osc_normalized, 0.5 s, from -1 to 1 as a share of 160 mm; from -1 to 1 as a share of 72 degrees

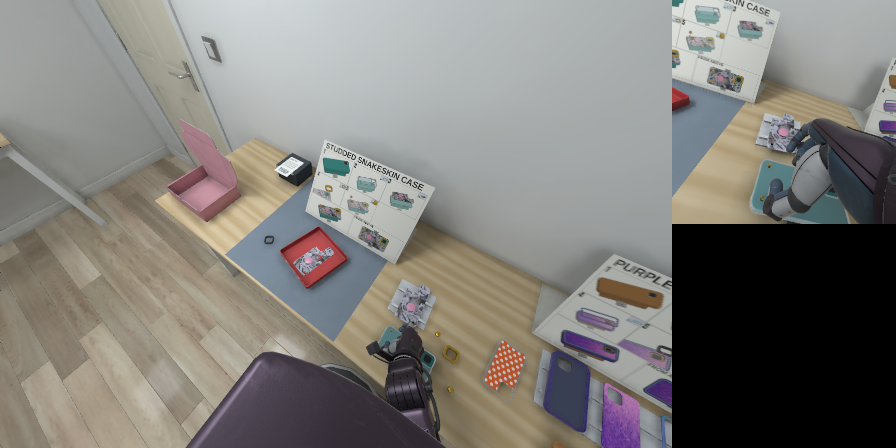R 305 -10 97, 10 36 -93, 96 -26 0, 24, tips 14 14 91, 13 65 92, 6 37 63, -8 34 55, -18 33 50. Base. Camera 110 36 771, 49 34 -80, 56 -83 0

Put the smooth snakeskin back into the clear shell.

[0.000, 0.010, 0.000, 0.000, 0.000, 0.000, 0.40, 0.000, 0.000, 0.000, 0.000, 0.000, 0.000, 0.000, 0.000, 0.000, 0.000, 0.000, 0.000, 0.000, 0.000, 0.000, -0.008, -0.076, -0.030]
